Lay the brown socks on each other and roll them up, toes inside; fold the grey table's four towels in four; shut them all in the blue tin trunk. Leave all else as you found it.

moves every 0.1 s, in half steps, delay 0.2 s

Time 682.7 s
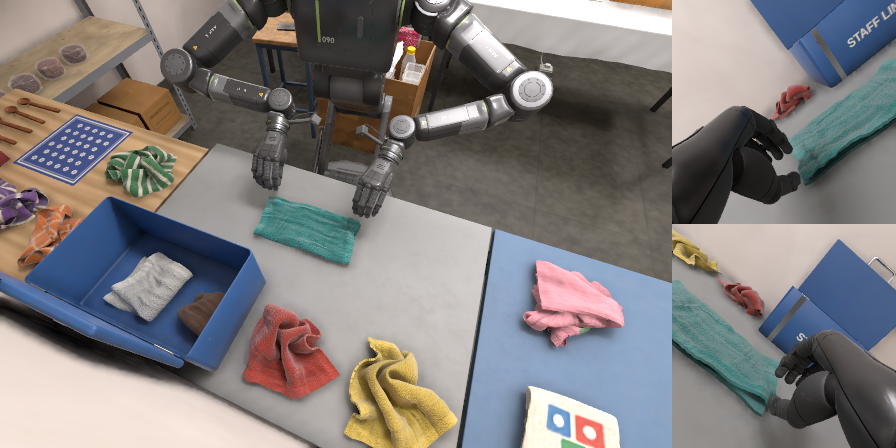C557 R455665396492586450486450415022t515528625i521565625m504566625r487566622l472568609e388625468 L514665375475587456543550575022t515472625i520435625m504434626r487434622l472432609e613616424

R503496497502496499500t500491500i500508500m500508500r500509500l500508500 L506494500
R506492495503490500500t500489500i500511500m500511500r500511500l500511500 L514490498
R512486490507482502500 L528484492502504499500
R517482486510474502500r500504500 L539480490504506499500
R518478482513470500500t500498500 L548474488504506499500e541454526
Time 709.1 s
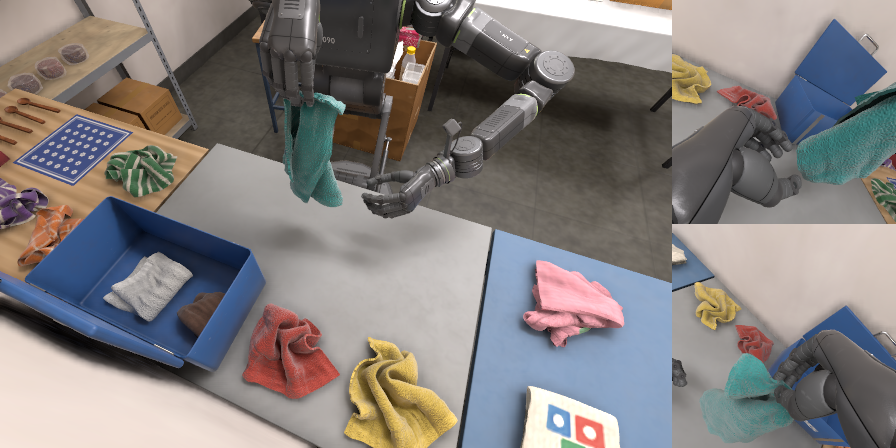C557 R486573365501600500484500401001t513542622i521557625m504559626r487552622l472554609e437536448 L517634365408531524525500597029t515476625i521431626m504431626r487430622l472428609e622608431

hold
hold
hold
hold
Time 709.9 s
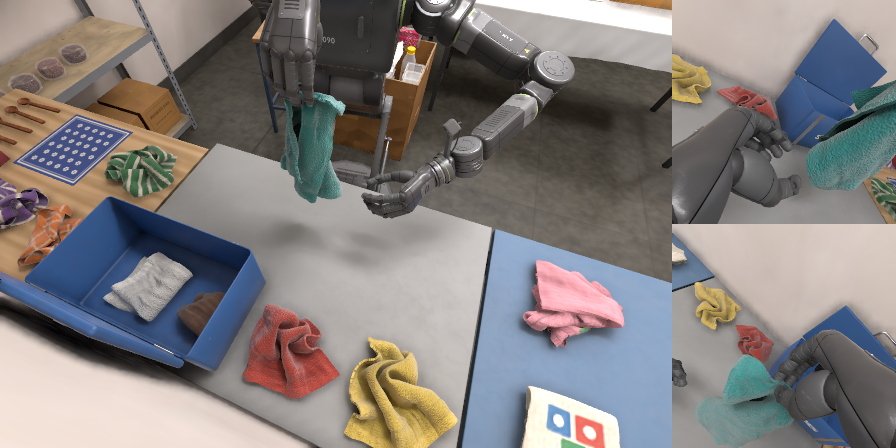C557 R486573365501600500484500401001t513542622i521557625m504559626r487552622l472554609e437536448 L517634365408531524525500597029t515476625i521431626m504431626r487430622l472428609e622608431

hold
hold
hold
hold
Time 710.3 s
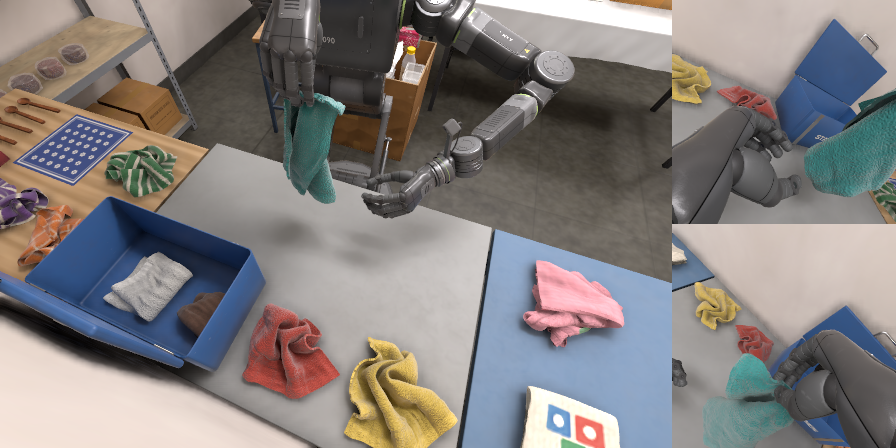C557 R486573365501600500484500401001t513542622i521557625m504559626r487552622l472554609e437536448 L517634365408531524525500597029t515476625i521431626m504431626r487430622l472428609e622608431

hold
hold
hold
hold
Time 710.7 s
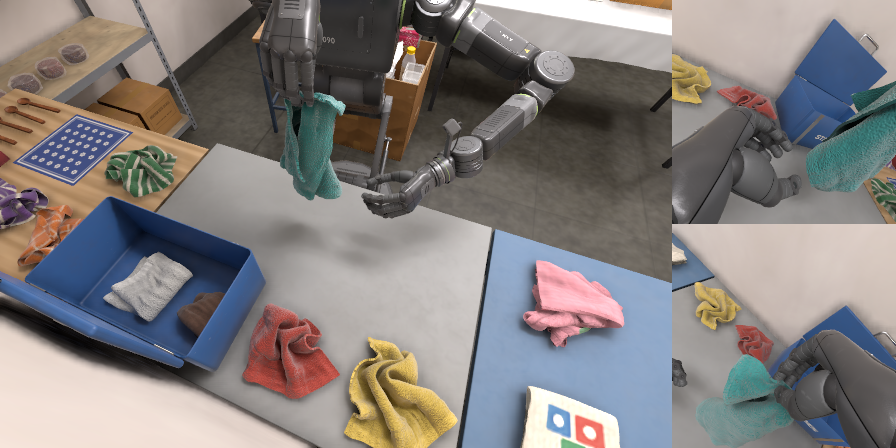C557 R486573365501600500484500401001t513542622i521557625m504559626r487552622l472554609e437536448 L517634365408531524525500597029t515476625i521431626m504431626r487430622l472428609e622608431

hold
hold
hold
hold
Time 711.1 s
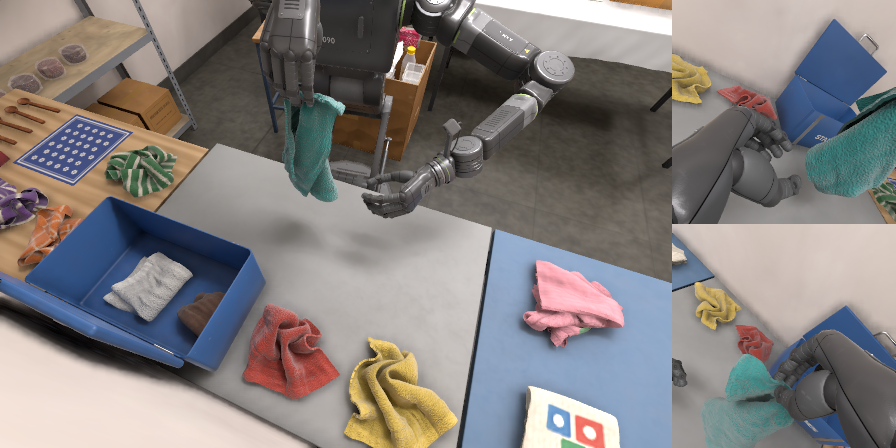C557 R486573365501600500484500401001t513542622i521557625m504559626r487552622l472554609e437536448 L517634365408531524525500597029t515476625i521431626m504431626r487430622l472428609e622608431

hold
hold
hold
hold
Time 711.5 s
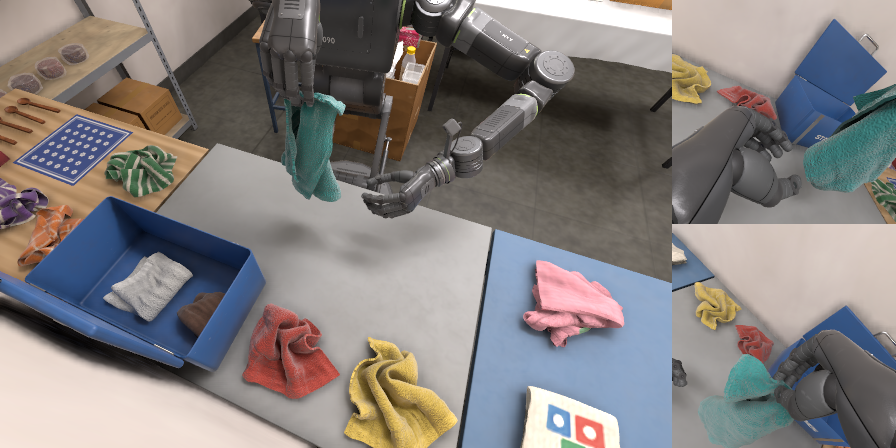C557 R486573365501600500484500401001t513542622i521557625m504559626r487552622l472554609e437536448 L517634365408531524525500597029t515476625i521431626m504431626r487430622l472428609e622608431

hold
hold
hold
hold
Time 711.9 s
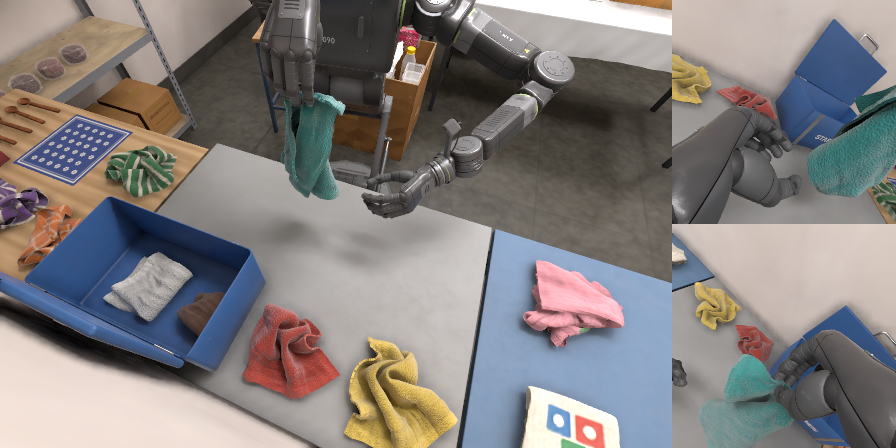C557 R486573365501600500484500401001t513542622i521557625m504559626r487552622l472554609e437536448 L517634365408531524525500597029t515476625i521431626m504431626r487430622l472428609e622608431

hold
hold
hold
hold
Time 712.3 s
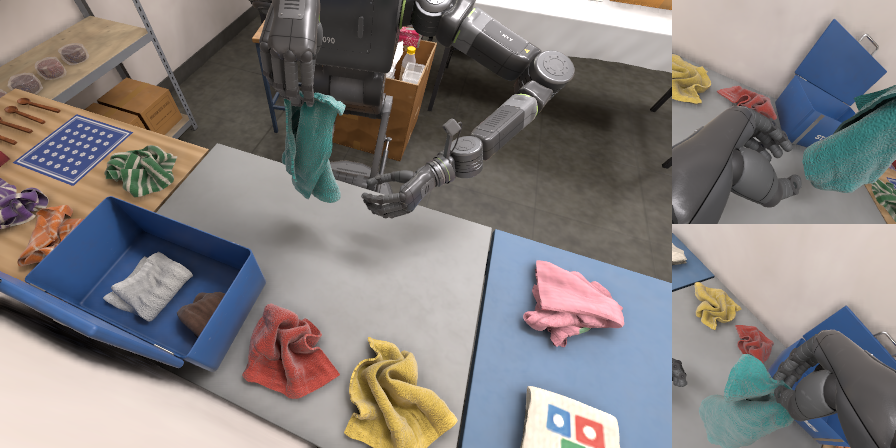C557 R486573365501600500484500401001t513542622i521557625m504559626r487552622l472554609e437536448 L517634365408531524525500597029t515476625i521431626m504431626r487430622l472428609e622608431

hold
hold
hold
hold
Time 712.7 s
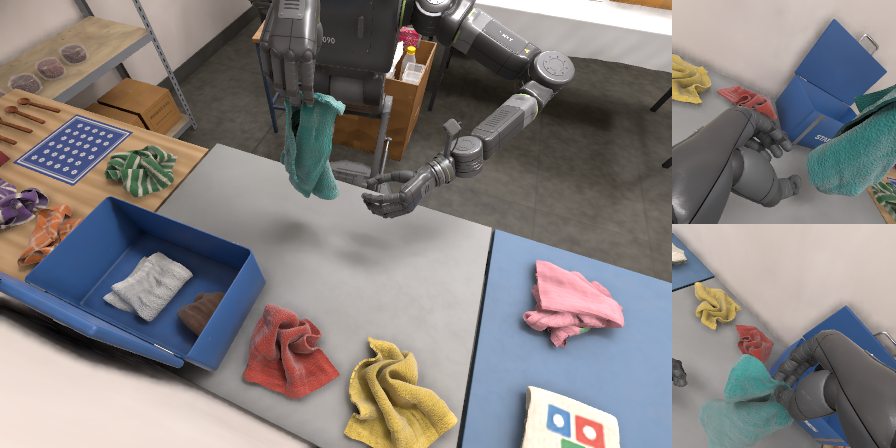C557 R486573365501600500484500401001t513542622i521557625m504559626r487552622l472554609e437536448 L517634365408531524525500597029t515476625i521431626m504431626r487430622l472428609e622608431

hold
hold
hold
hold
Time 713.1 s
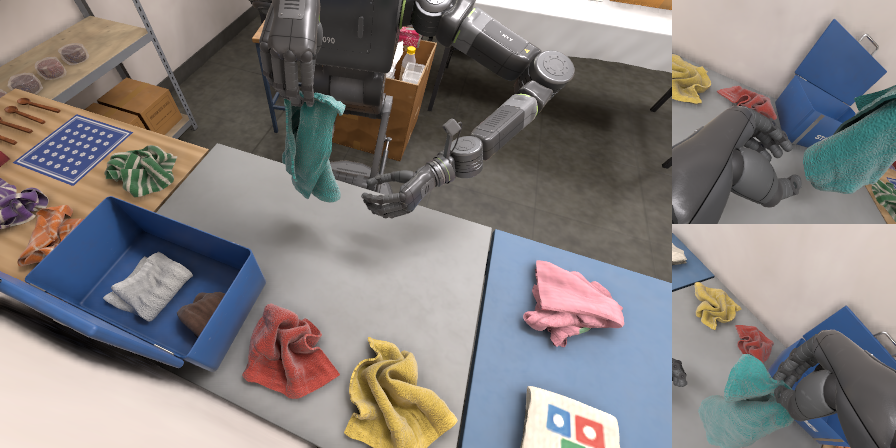C557 R486573365501600500484500401001t513542622i521557625m504559626r487552622l472554609e437536448 L517634365408531524525500597029t515476625i521431626m504431626r487430622l472428609e622608431

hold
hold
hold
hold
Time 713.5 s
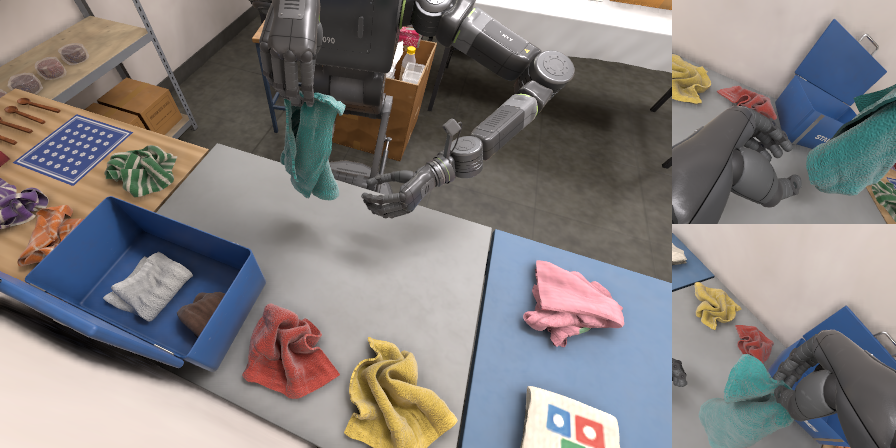C557 R486573365501600500484500401001t513542622i521557625m504559626r487552622l472554609e437536448 L517634365408531524525500597029t515476625i521431626m504431626r487430622l472428609e622608431

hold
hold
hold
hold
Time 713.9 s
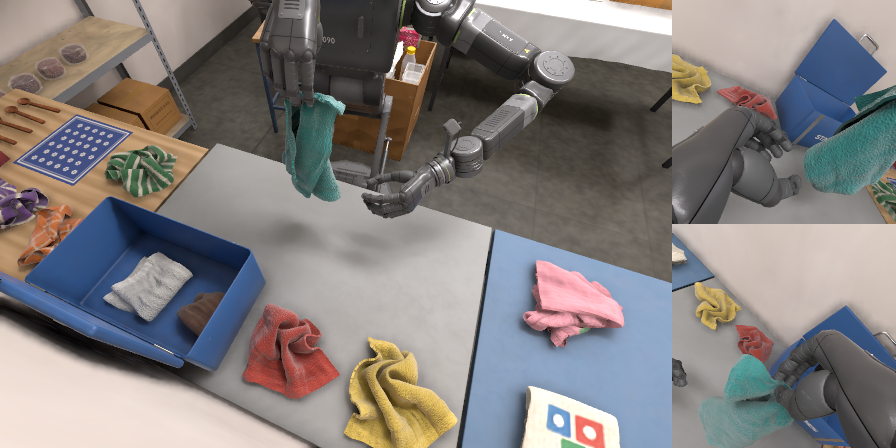C557 R486573365501600500484500401001t513542622i521557625m504559626r487552622l472554609e437536448 L517634365408531524525500597029t515476625i521431626m504431626r487430622l472428609e622608431

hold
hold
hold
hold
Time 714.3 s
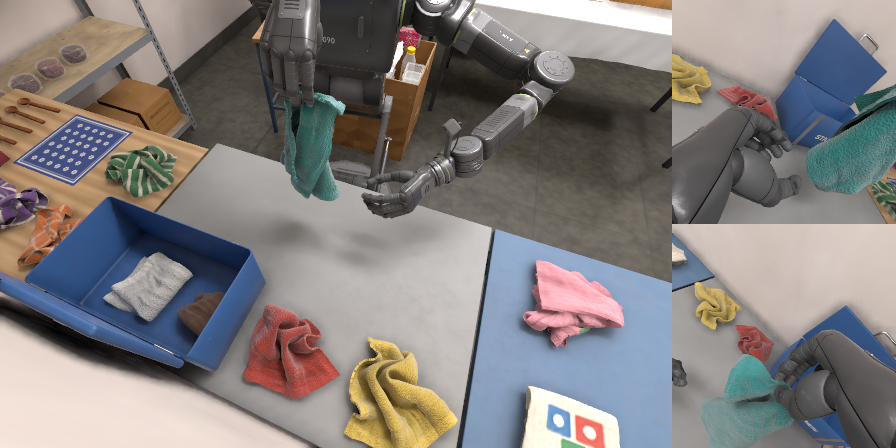C557 R486573365501600500484500401001t513542622i521557625m504559626r487552622l472554609e437536448 L517634365408531524525500597029t515476625i521431626m504431626r487430622l472428609e622608431

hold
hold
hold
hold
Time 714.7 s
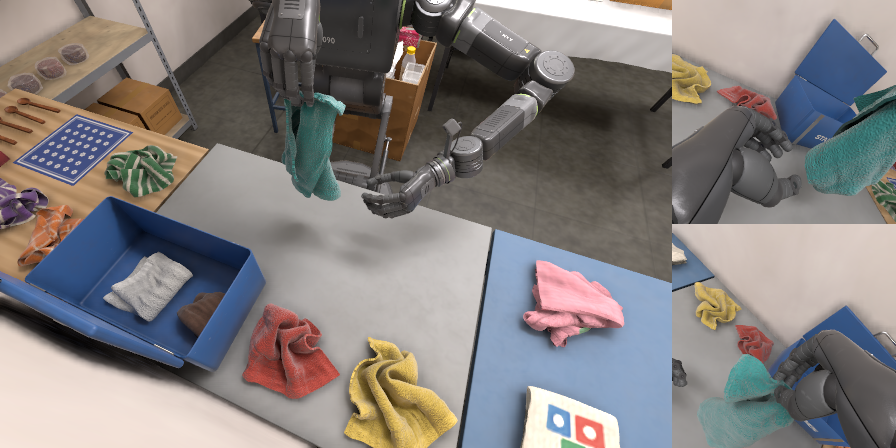C557 R486573365501600500484500401001t513542622i521557625m504559626r487552622l472554609e437536448 L517634365408531524525500597029t515476625i521431626m504431626r487430622l472428609e622608431

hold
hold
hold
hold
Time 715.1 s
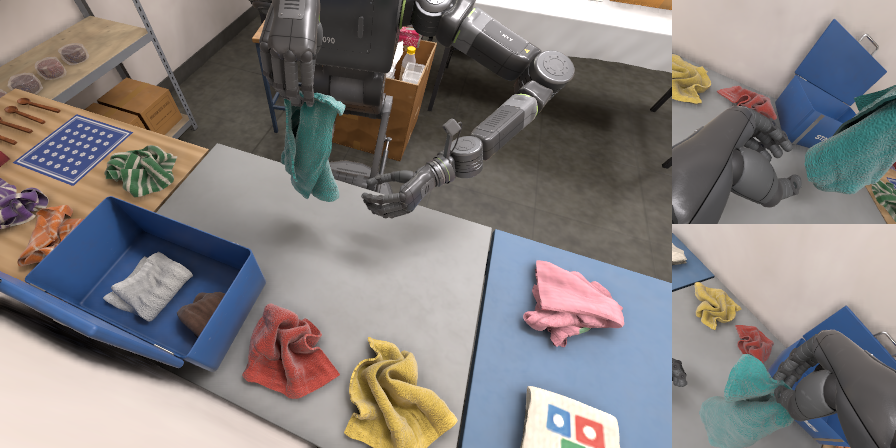C557 R486573365501600500484500401001t513542622i521557625m504559626r487552622l472554609e437536448 L517634365408531524525500597029t515476625i521431626m504431626r487430622l472428609e622608431

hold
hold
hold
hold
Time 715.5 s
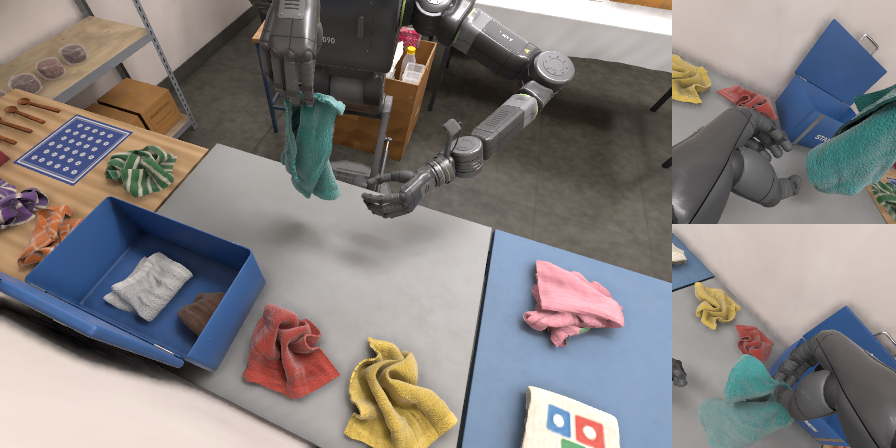C557 R486573365501600500484500401001t513542622i521557625m504559626r487552622l472554609e437536448 L517634365408531524525500597029t515476625i521431626m504431626r487430622l472428609e622608431

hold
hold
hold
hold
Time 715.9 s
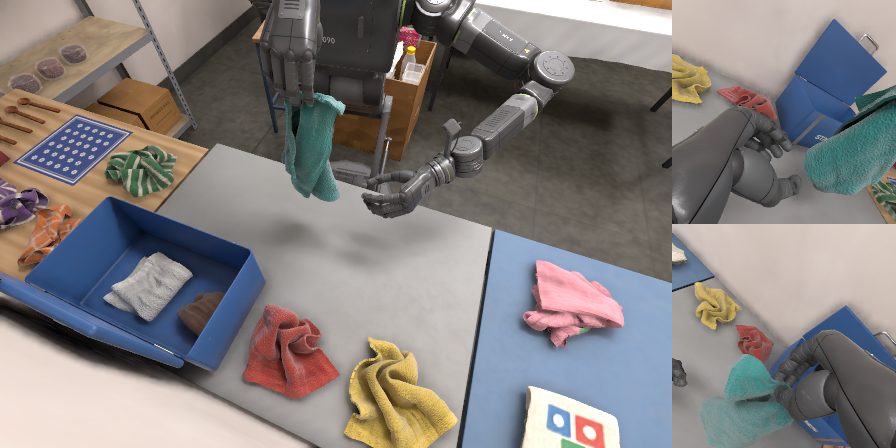C557 R486573365501600500484500401001t513542622i521557625m504559626r487552622l472554609e437536448 L517634365408531524525500597029t515476625i521431626m504431626r487430622l472428609e622608431

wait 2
Lt500499500i500501500m500501500r500501500l500501500
R497500503500496500500 Lt500501500i500499500m500499500r500499500l500499500
R497500503500492500500 L500494500e500510503
R495502504500486500500 L501492502
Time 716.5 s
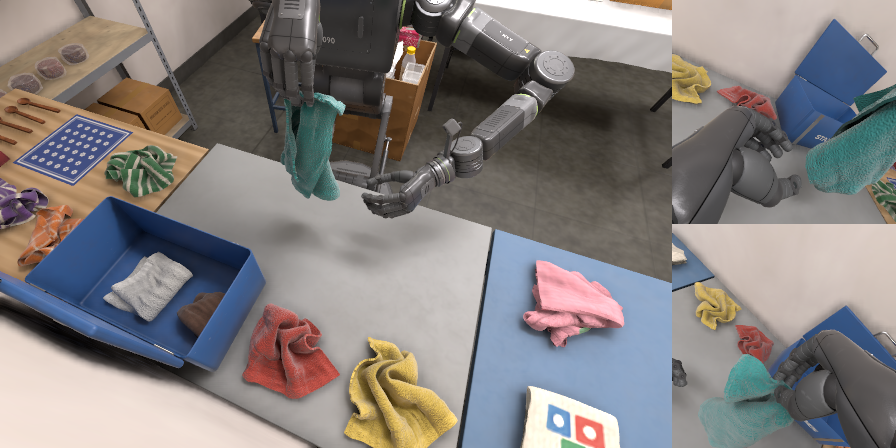C557 R486573365501600500484500401001t513542622i521557625m504559626r487552622l472554609e437536448 L517634365408531524525500597029t515475625i521431626m504431626r487431622l472428609e622608431

R495502507500480500500 L503490500
R495502507500476500500 L503486500
R494502505500474500500 L504486499499500498500
R494504505500472500500 L504488499
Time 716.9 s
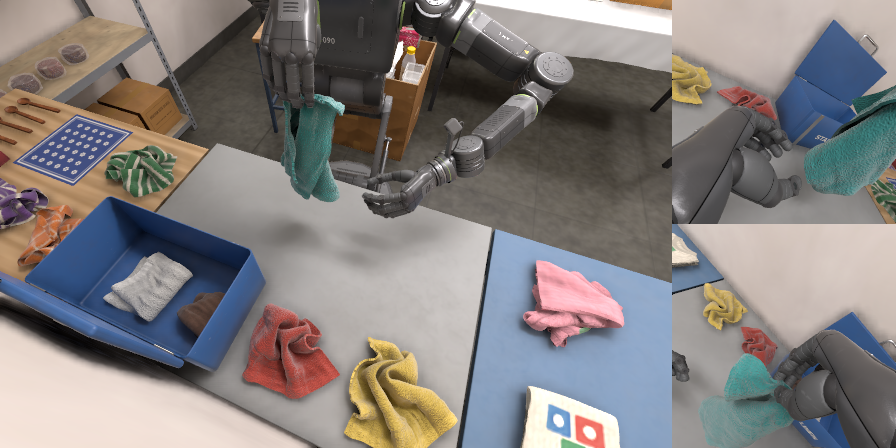C557 R486574365500600500493500400001t513542622i521557625m504559626r487552622l472554609e434537448 L517633365408531524525500597031t515476625i521430626m504430626r487429622l472427609e623609432

R494504505500472500500 L504488499
R494504505499472498500e477510498 L503486500499500498500
R494504505499474498500 L504484499
R494502505500474500500 L504486499
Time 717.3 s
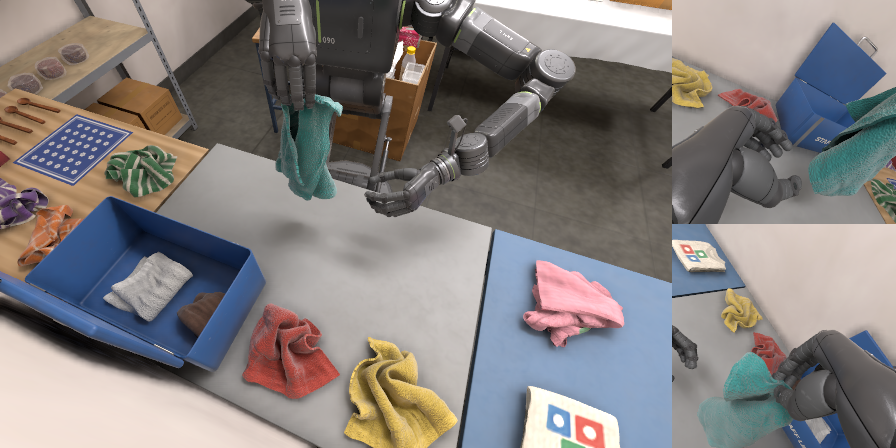C557 R485575366500600500514500401001t514542622i521558626m504558626r487552622l472554609e427540447 L519630364408532524525500597031t515476625i521430626m504430626r487429622l472427609e623607432

R495504507500474500500 L504488499
R494504505500472500500 L504486499
R494504505500472500500 L504486499500500497500
R494504505500472500500 L503486500
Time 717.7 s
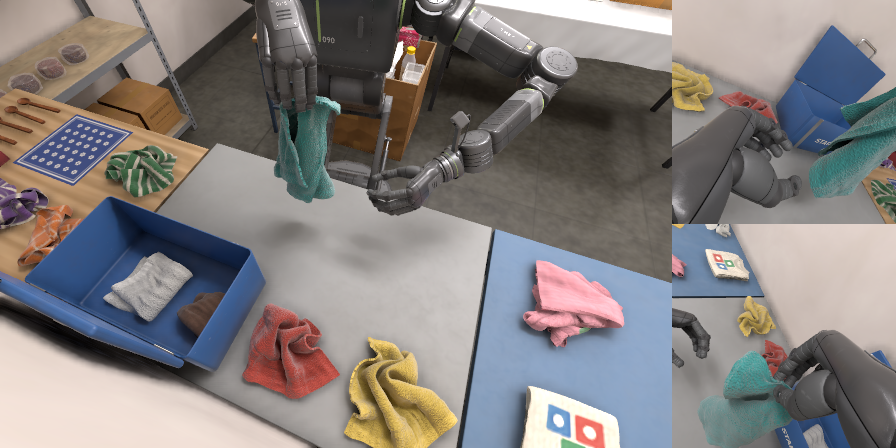C557 R485576366500600500530500405001t514542622i521558626m504558626r487552622l472554609e424543446 L519628364408533524525500597031t515476625i521430626m504430626r487429622l472427609e623606432

R495502507499474498500 L503486500499500498500
R494502505499474498500r500499500 L503486500
R494502505500474500500 L503486500499500498500
R494504505500472500500 L502486499
